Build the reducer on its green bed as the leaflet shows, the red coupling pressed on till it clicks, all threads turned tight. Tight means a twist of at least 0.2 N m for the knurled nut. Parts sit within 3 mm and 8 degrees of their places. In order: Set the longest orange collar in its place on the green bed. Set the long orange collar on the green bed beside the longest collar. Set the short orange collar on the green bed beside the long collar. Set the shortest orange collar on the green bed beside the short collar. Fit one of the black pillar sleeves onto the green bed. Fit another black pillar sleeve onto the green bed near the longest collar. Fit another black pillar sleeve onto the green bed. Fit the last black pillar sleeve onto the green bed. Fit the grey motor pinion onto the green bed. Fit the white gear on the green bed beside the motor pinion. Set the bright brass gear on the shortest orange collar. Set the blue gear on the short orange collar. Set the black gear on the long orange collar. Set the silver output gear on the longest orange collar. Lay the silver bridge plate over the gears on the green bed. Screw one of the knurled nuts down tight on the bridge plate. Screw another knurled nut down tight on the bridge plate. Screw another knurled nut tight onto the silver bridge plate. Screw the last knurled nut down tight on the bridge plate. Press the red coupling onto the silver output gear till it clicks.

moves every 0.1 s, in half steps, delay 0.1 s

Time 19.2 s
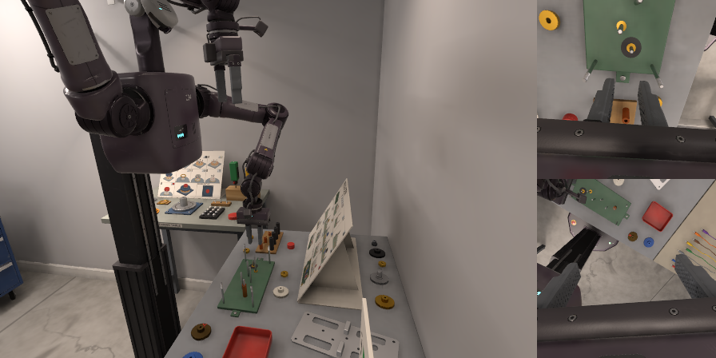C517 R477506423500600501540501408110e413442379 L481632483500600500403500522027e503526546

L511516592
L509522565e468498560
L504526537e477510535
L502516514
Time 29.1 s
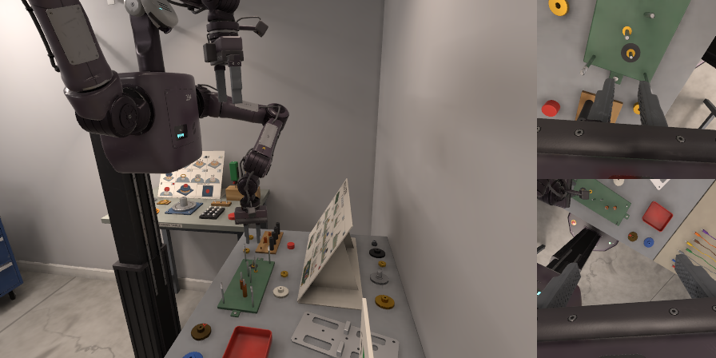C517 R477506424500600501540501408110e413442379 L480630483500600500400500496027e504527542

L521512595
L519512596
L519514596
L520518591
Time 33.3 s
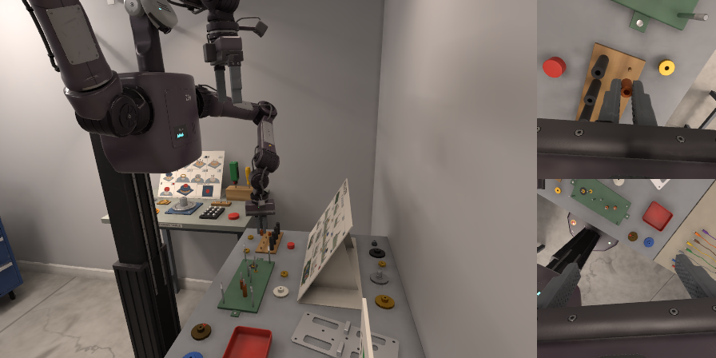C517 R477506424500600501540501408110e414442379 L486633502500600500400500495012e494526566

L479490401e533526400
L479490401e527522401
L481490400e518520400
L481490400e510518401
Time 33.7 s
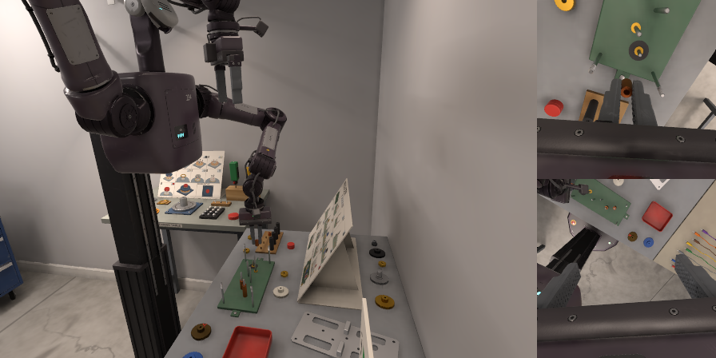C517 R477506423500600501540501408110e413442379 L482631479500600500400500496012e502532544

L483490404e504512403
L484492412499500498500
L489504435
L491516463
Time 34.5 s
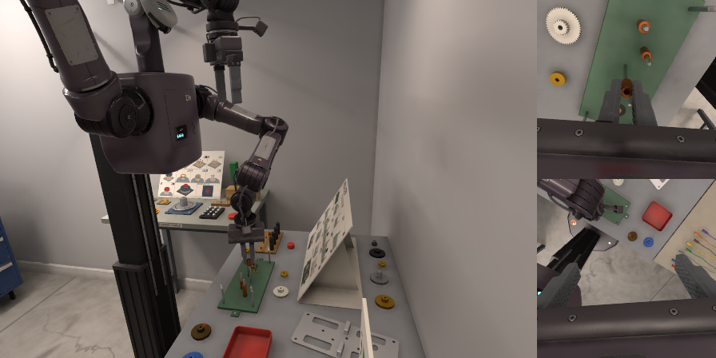C517 R477506423500600501540501408110e413442379 L477632452500600500400500496012e502537517

hold
hold
L499498503
L500498504
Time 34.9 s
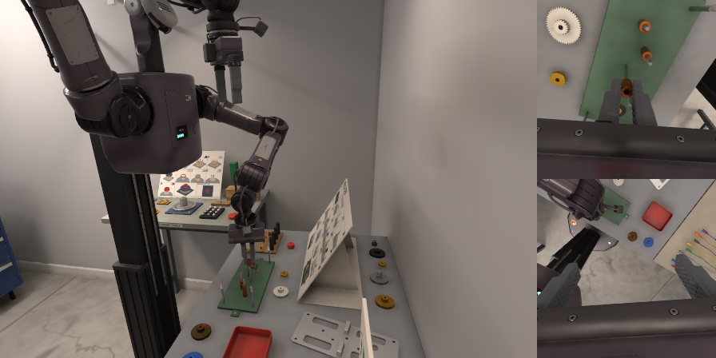C517 R477506423500600501540501408110e413442379 L477632453500600500400500495012e502537517

hold
hold
hold
hold
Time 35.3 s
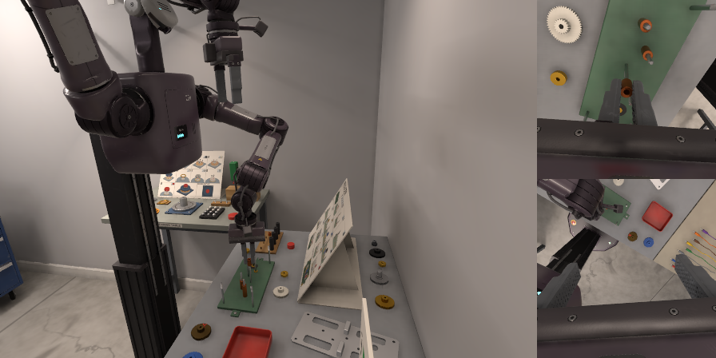C517 R477506423500600501540501408110e413442379 L478632453500600500400500495012e502537517

L498500501
L498504501
L499508503500502500500
L499508503
L498508501
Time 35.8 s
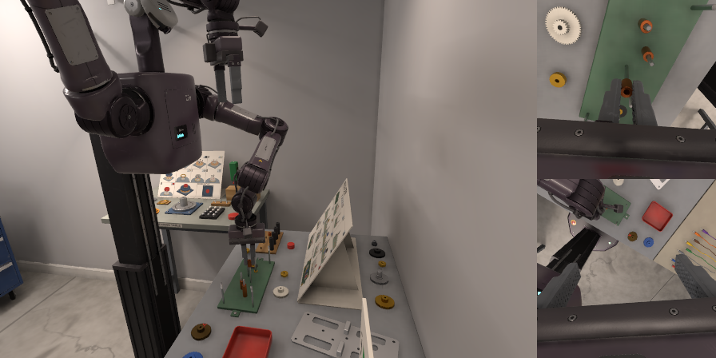C517 R477506423500600501540501408110e413442379 L478633453500600500400500496012e501537517

L496508501
L498506501
hold
hold
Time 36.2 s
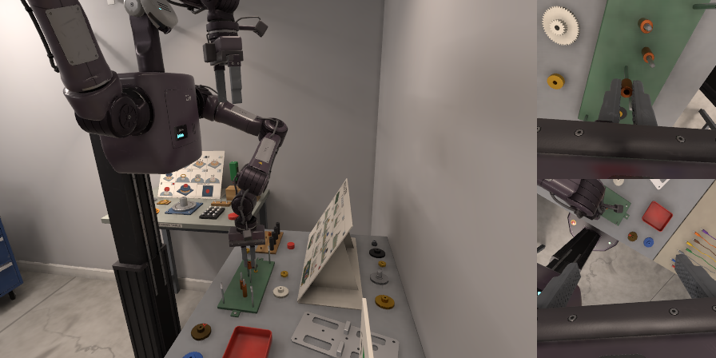C517 R477506423500600501540501408110e413442379 L478635453500600500400500496012e501538517

hold
L498518501
L498538501
L498544501
L498544501
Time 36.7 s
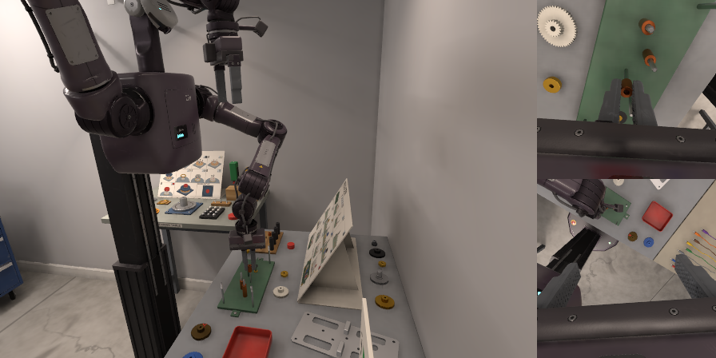C517 R477506423500600501540501408110e413442379 L478639453500600500400500496012e500540517

L498540501
L498534501500500500510
L498518501
L498504501
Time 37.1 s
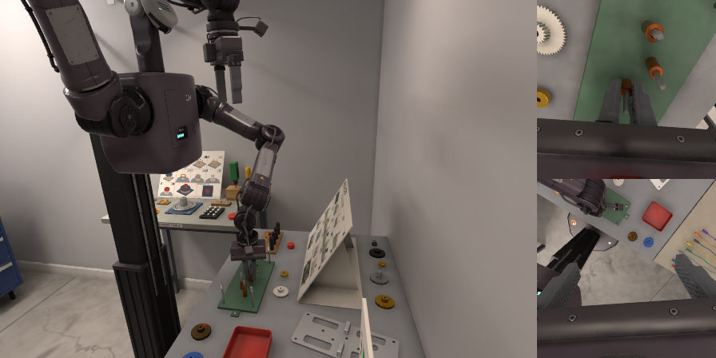C517 R477506423500600501540501408110e413442379 L478648453500600500400500496012e497545515

hold
hold
hold
hold
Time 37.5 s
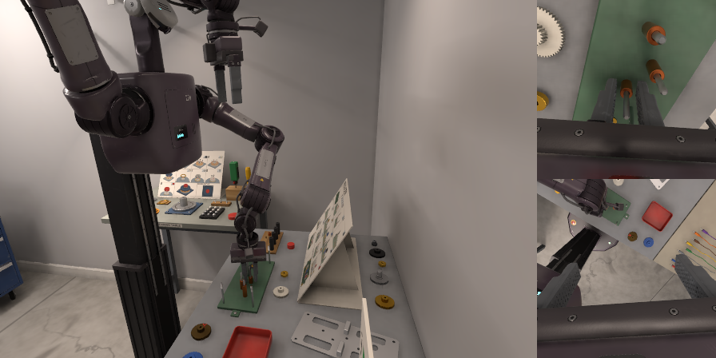C517 R477506423500600501540501408110e413442379 L478649453500600500400500496022e497545515

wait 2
L499464503e512478504
L499428503e521462509
L500406506e524456516
L501404519500500500505e525448520
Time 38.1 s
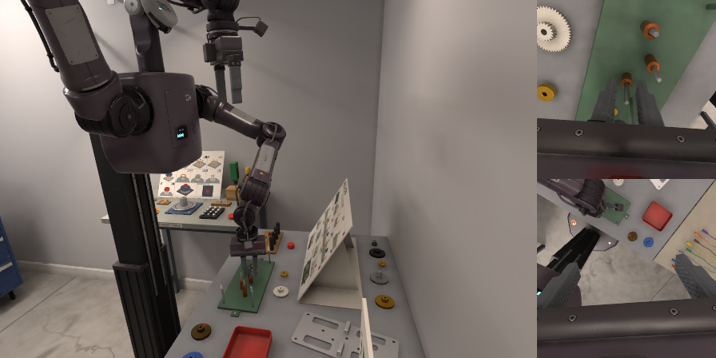C517 R477506423500600501540501408110e413442379 L478644453500600500400500496022e500541516

L508432551499500498500e523452547
L515468585500500496500e516466578
L519494605500500496500e504478595
L518506609500500496500e496482601
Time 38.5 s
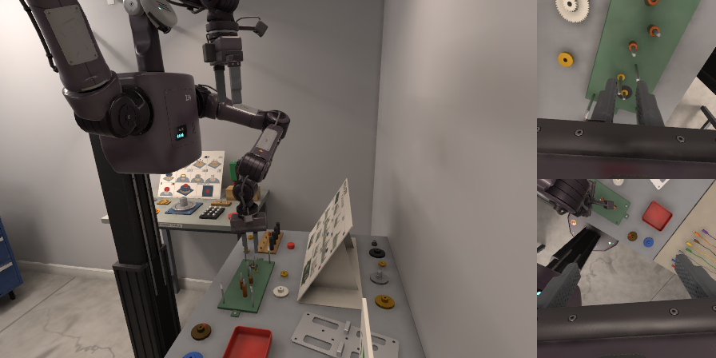C517 R477506423500600501540501408110e413443379 L480627463502600500400502496022e504531527

L518512609500500496500e486482603
L518512609500500496500e476480607
L519512607500500494500e467476606
L519512605501500493500
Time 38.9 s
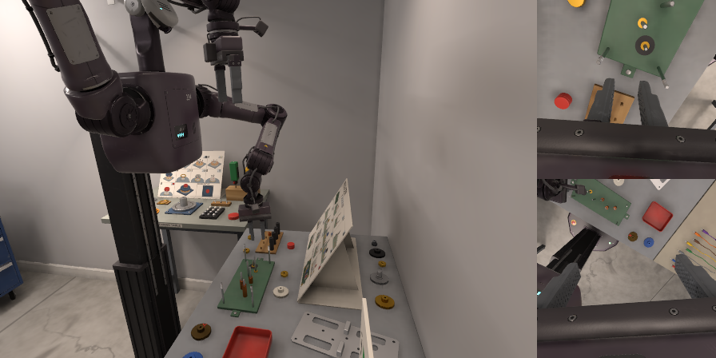C517 R477506424500600501540501408110e413442379 L484629487505600500400505496027e501527551

L519512605502500495500
L519512605500500496500
L519510605500500494500
L518512603500500494500
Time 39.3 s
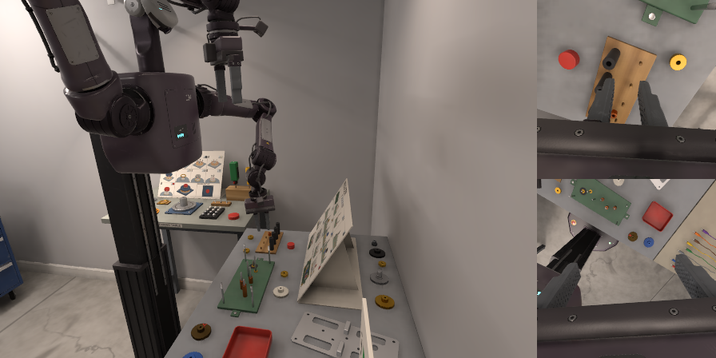C517 R477506424500600501540501408110e413442379 L489632510509600500401509496027e490522573

L516524597500500496500
L512536584500500496500e435498548
L507544549e464518519
L502544516
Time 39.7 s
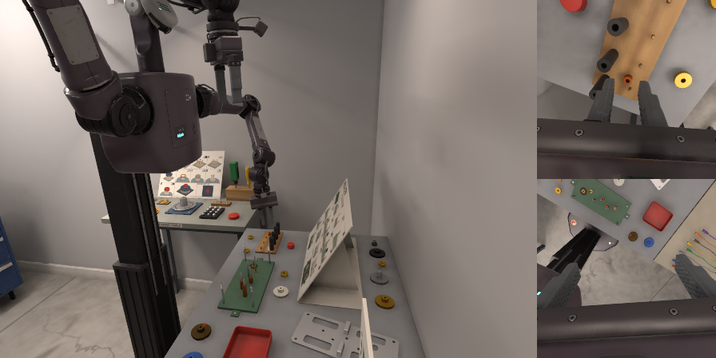C517 R477506424500600501540501408110e414442379 L493636529513599500401513496027e473519589

L502528499
hold
L497498497
hold
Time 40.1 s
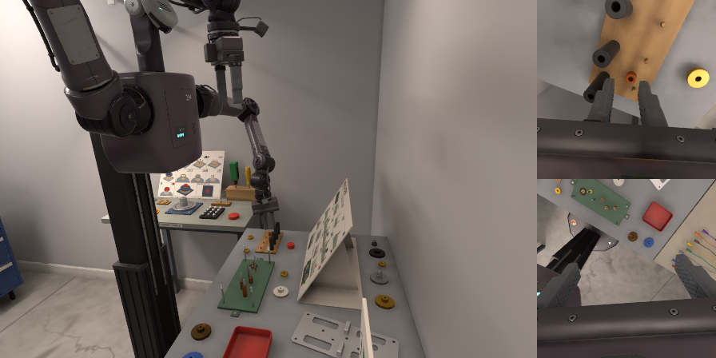C517 R478506424500600501540501408110e414442379 L494644534514599500401514496027e473522588

hold
hold
hold
L499498496
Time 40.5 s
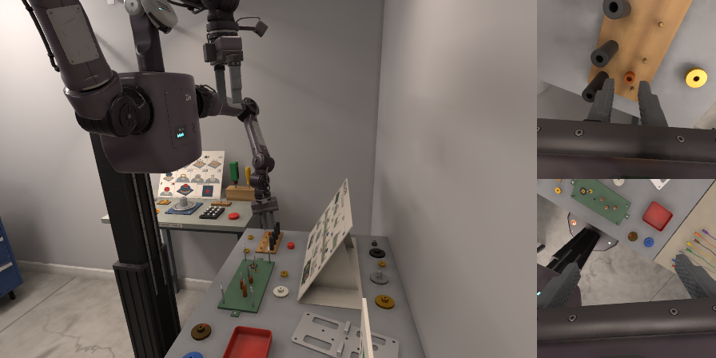C517 R477506424500600501540501408110e414442379 L494644534514599500401514496027e473522588

hold
L497498497
hold
hold
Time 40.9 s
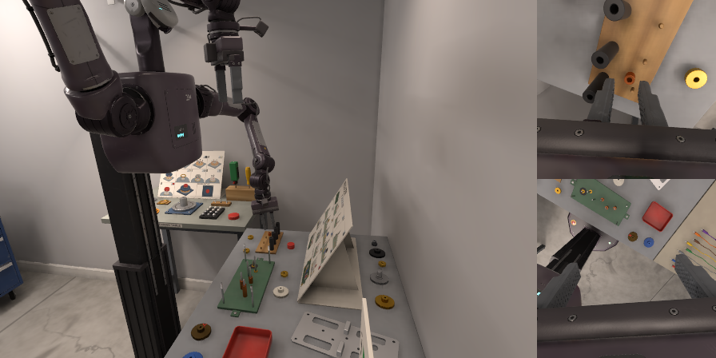C517 R477506424500600501540501408110e414442379 L494644534514599500401514496027e473522588

L497516499
L497532499
L496534500
L497526499
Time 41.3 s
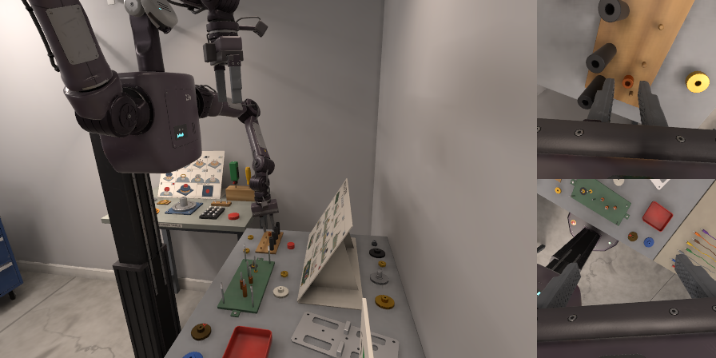C517 R477506424500600501540501408110e414442379 L493647534514599500401514496027e475524587

L497514499
L497502499
hold
L498498501500500500473
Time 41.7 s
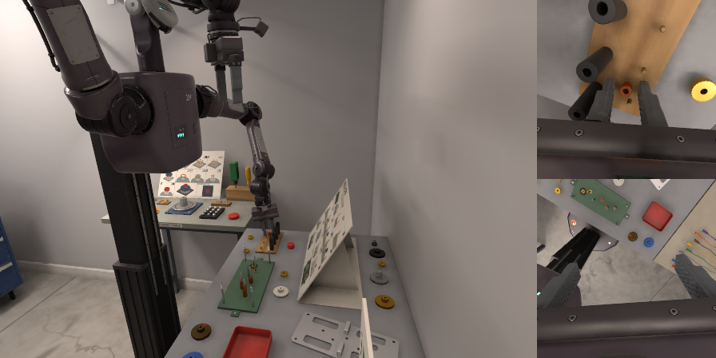C517 R477506424500600501540501408110e414442379 L493651533514599500401514496027e476526585

hold
hold
hold
hold
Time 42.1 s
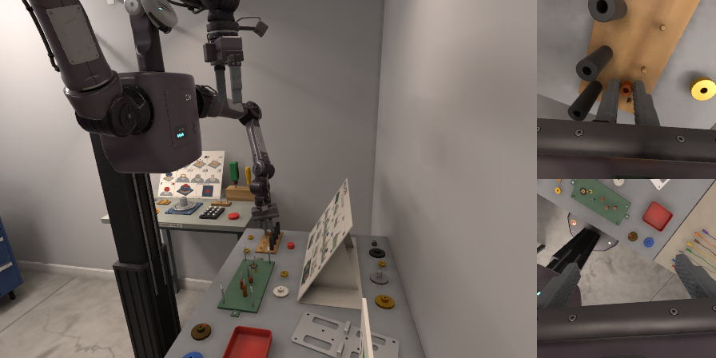C517 R477506424500600501540501408110e414442379 L493651534513599500401513496013e476525585

hold
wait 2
L497466499
L496434495
L494420479500502500500
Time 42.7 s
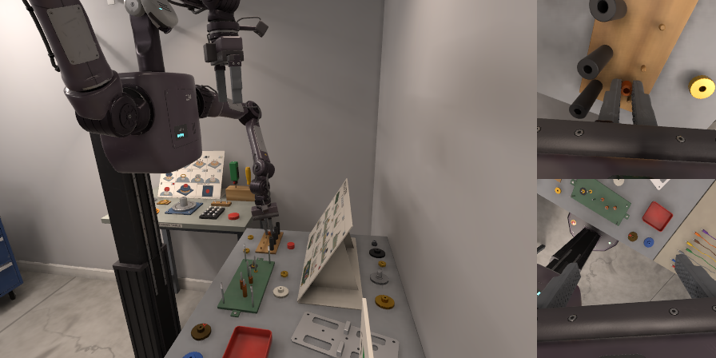C517 R477506424500600501540501408110e414442379 L493648534513599500401513496012e475524587

L488424460501504502500
L482450434501506504500e541500473
L477478410502510506500e573520445
L475492400502510506500e580534425
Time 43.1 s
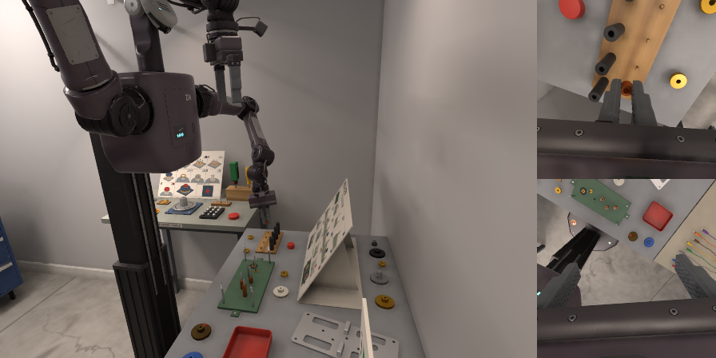C517 R477505424500600501540501408110e414442379 L491634525512599500401512499012e475520587

L475496400500510506500e573534419
L473494401500510506500e565534411
L471494402500510504500e557532406
L469494402500510504500e548530401
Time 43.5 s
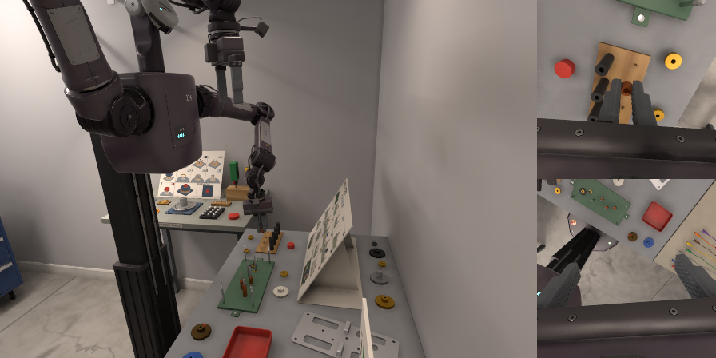C517 R478506424500600501540501408110e414442379 L486632503508600500401508507012e491528569

L472494404500510506500e539530398
L474496403500510506500e530528397
L474496403500510504500e521524397
L474494405501510504500e514520397
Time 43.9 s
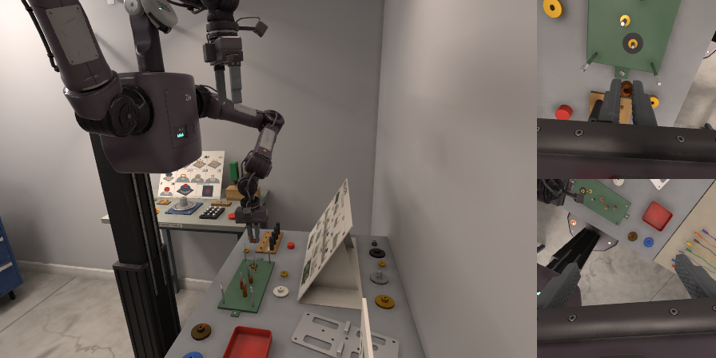C517 R477506424500600501540501408110e413442379 L480631482503600499401503515012e500534547

L476496413501510504500e506516407
L482508438500506504500e498512432
L488518466499504503500e495514465
L495514487e497510486
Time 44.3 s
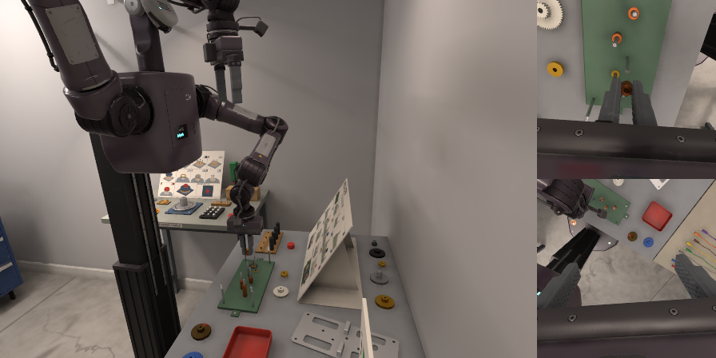C517 R477506423500600501540501408110e413442379 L475632463500600500402500521012e502538527

Le499502496
hold
L499498503
hold
